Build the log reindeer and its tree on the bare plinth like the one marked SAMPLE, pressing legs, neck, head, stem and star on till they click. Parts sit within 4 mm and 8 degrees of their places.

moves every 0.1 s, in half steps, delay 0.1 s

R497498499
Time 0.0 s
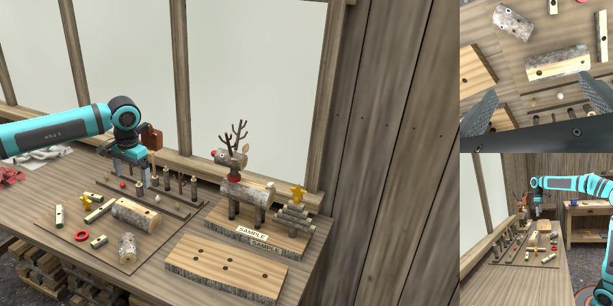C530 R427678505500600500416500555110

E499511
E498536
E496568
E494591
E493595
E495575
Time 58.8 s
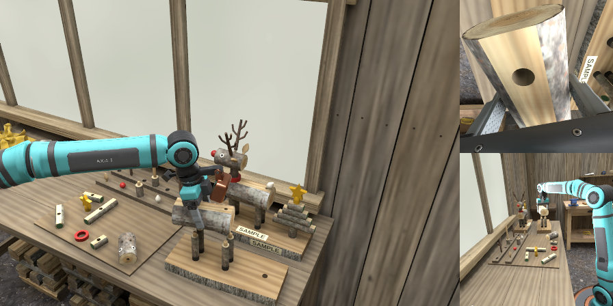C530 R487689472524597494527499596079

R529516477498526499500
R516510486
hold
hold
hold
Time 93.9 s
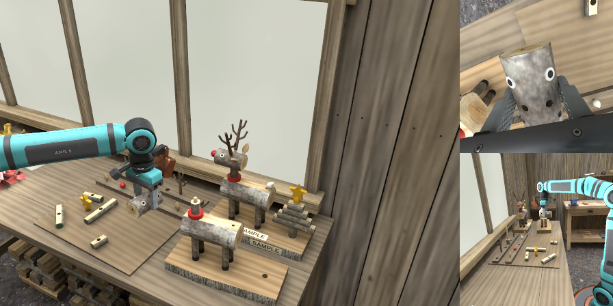C530 R441685487499600499423500563055

R534434484500554500500
R536436484500554500500
R536440483500554500500
R538444483498554499500
R538448483498554499500
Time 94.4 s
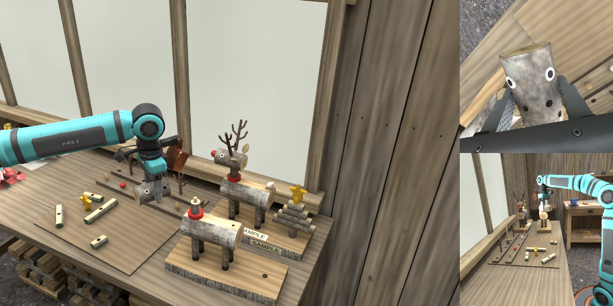C530 R448673484499600499450500587055

R539454483499554497500
R543460483501554498500
R546462481501554498500
R550468481500554498500
R554474482500554498500
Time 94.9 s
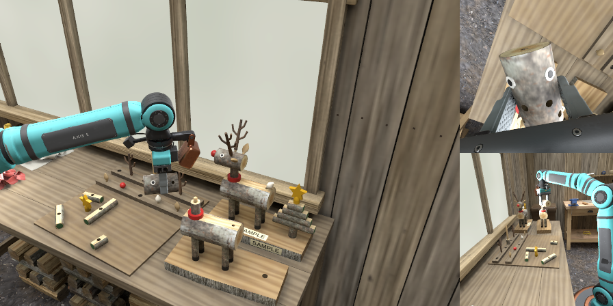C530 R457665481499600499484501599055

R558482481500556498500
R562488481500554498500
R567496480502552500500
R566504481502548500500
R558512484502538500500
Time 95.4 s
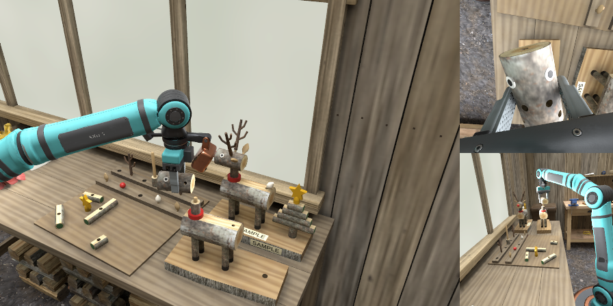C530 R468662477500600499520501598055

R542514487500528500500
R525510492499516498500
hold
hold
hold
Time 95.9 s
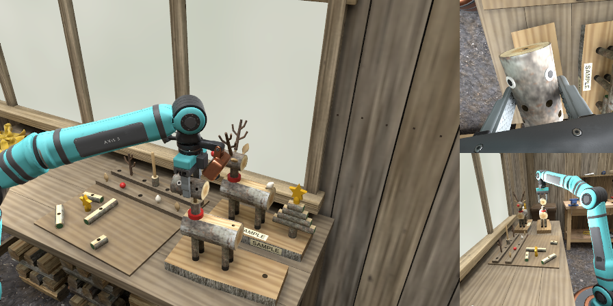C530 R477664475500600500538500593055

hold
R497500499
R497504499
R497508499501500502500
R497510499
R497512499
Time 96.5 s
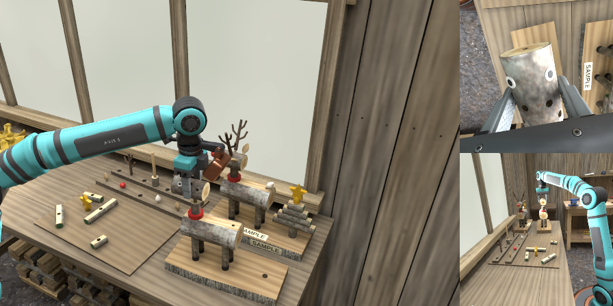C530 R477665475500600500538500593055

R497512499
R497510499
R496510500
R496512500
R497514499
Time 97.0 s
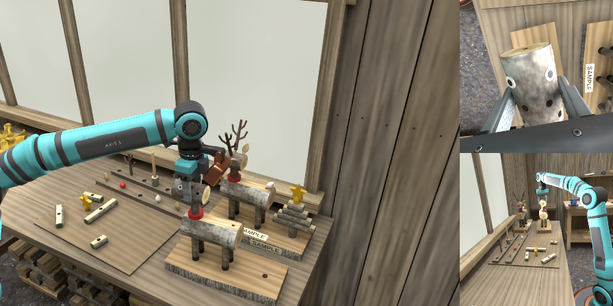C530 R477668475499600500538500593055

R498514501
R498516501
R497516499
R497520499
R497522499
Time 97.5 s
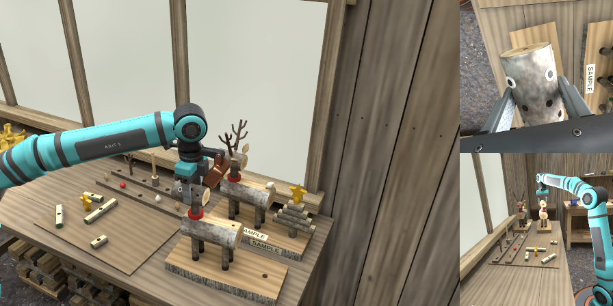C530 R477670475500600500538500593055

R497522499
R497496499500500500500
hold
hold
hold
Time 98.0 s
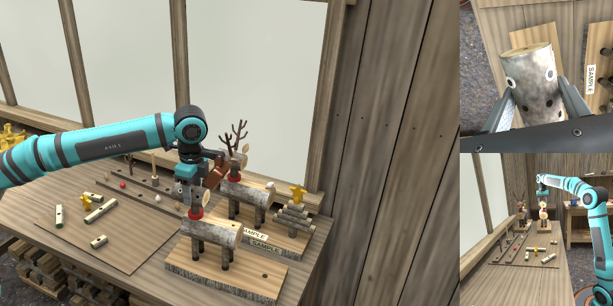C530 R477671475500600500538500593055

hold
hold
R497498499500500500517
hold
hold
hold
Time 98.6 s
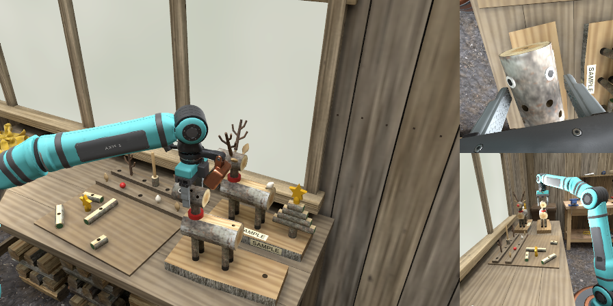C530 R477671475500600500538500593072

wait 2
R496480500
R496462502
R493434503
R486416512500498500500
R462414539498494501500
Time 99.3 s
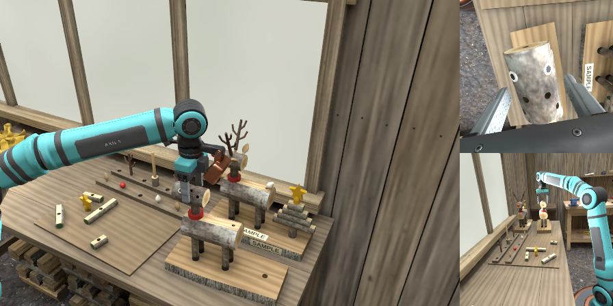C530 R477664475500600500538500593072

R439426572496488502500
R423452604495482504500
R419478623495476504462
R424506633497472503500
R430526636499470503500
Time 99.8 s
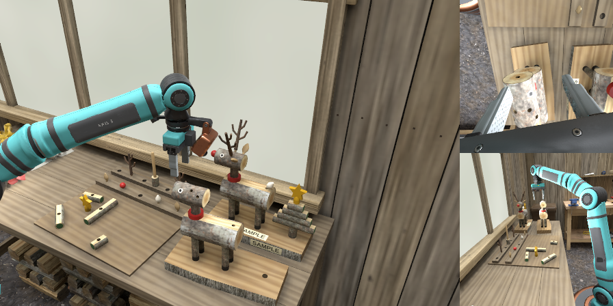C530 R465655494498600497527503596047

R436542636501470502500
R440552637500472502500
R443558637502472502500
R442560636502472500500
R441560636504472500500
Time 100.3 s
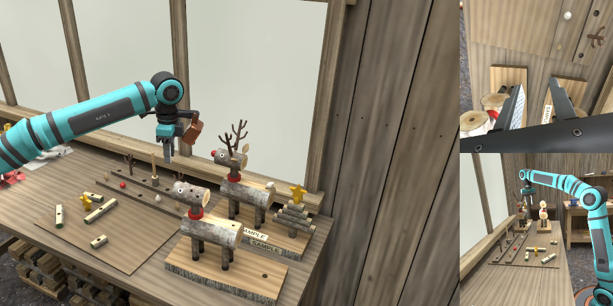C530 R454665520498600496508504600034

R442560635504474500500
R441558636504474500500
R441558636504476498500
R438554638504476498500
R435550636504476498500
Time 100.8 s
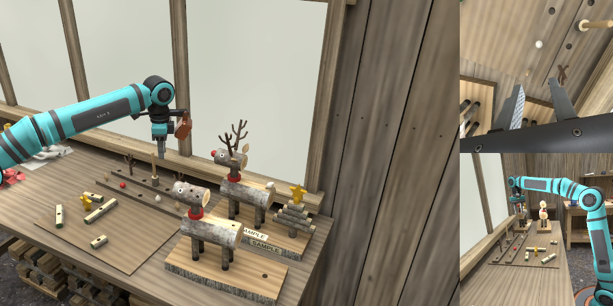C530 R444676543499600497492502600034

R435544633504478498500
R438538625504480499500
R445530605504484499500
R456520581502488498500
R471510549
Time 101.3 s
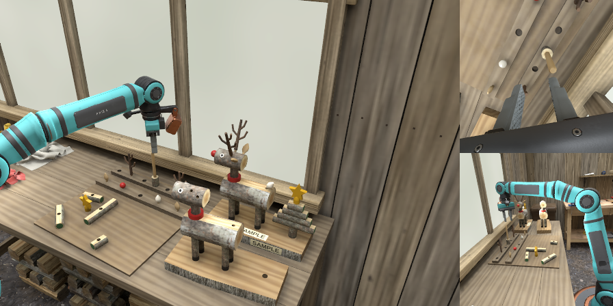C530 R433684567500600499479501598034

R484504525502496500500
hold
hold
hold
R498516500
R498534500
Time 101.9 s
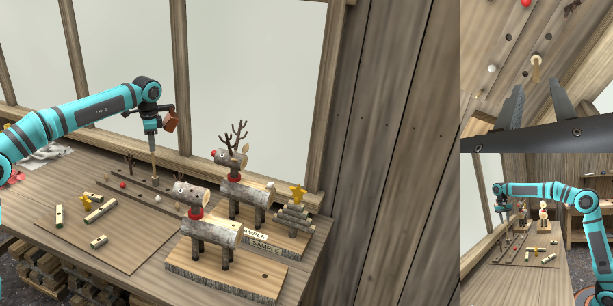C530 R430685572500600500476500597034

R498558500
R498570500
R497576497
R497574497
R497564497
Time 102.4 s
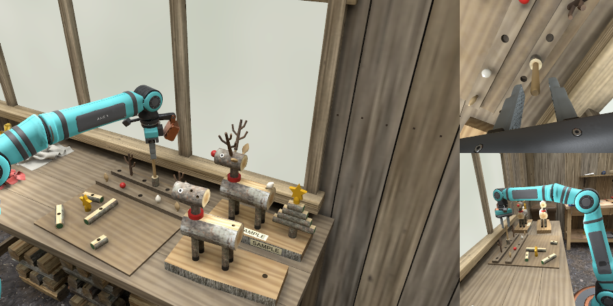C530 R430697572500600500476500597034

R498552500
R498532500
R498516500
hold
hold
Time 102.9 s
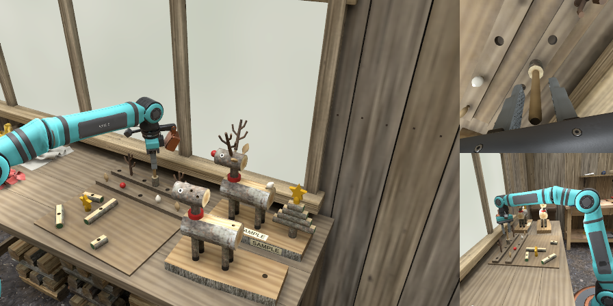C530 R430705572500600500476500597034

hold
R498498500500500500466
hold
hold
hold
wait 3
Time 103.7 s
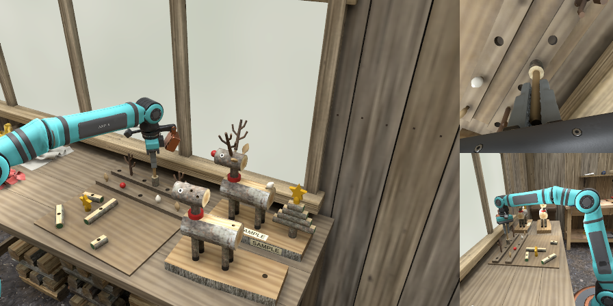C530 R430705572500600500476500597011

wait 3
R499480498
R499464496
R501454478504500493500
R507454456510500484500
R512458427515498471500
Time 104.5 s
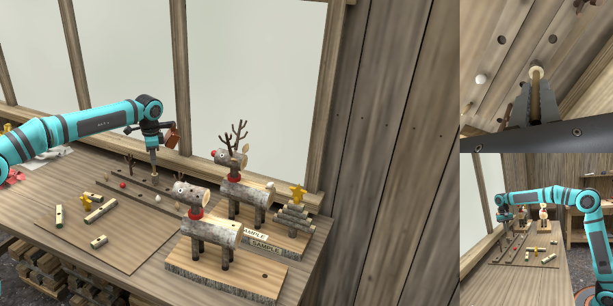C530 R431700570502600501476499597011

R517460407522498462500
R519462398523498456500
R520462396526498453500
R523460394527498453500
R524460395529498454500
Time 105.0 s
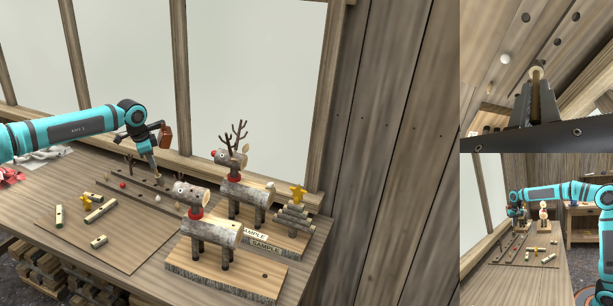C530 R434694554525596515474492596011

R524458397529500456500
R523460405526500460500
R520464420522500467500
R517470438516500474500
R511478459
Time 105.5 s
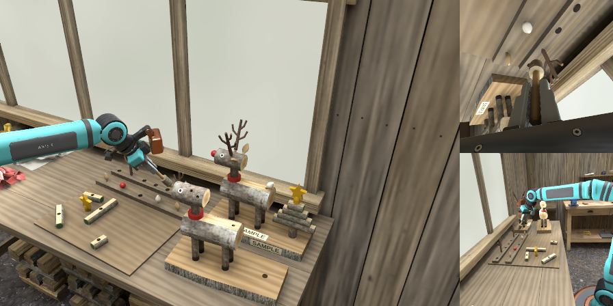C530 R439687536548582531470482594011

R505488478505500491500
hold
hold
hold
hold
R498496499 B500496500
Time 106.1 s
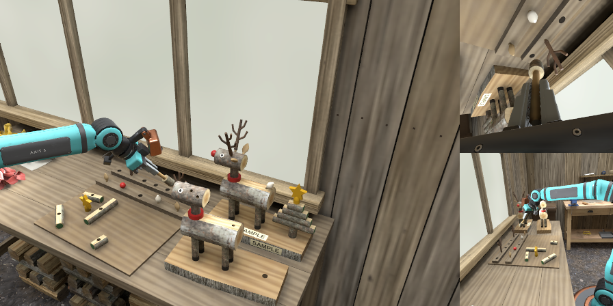C530 R440686532552578534469481593011

B502483500
B503467500
B504454500
R504500495 B504451500
B504456500
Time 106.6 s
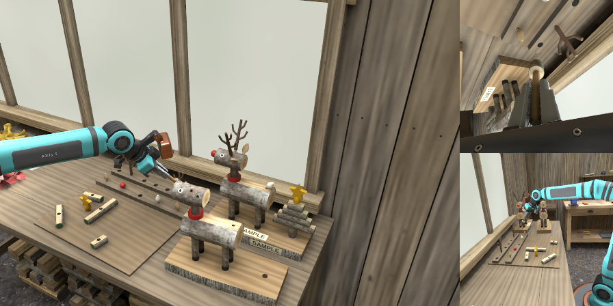C530 R455685524552578534469481593011

B503469499
hold
hold
hold
hold
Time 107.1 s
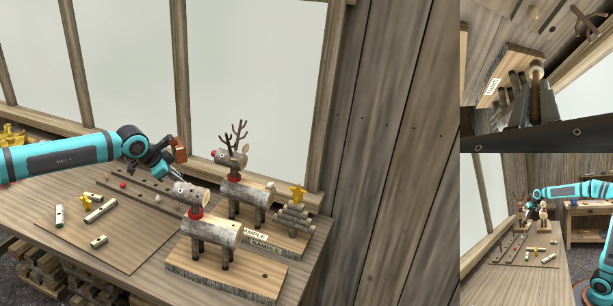C530 R462685520553578533469481593011

hold
hold
hold
R498494499
R499480496
R505462491
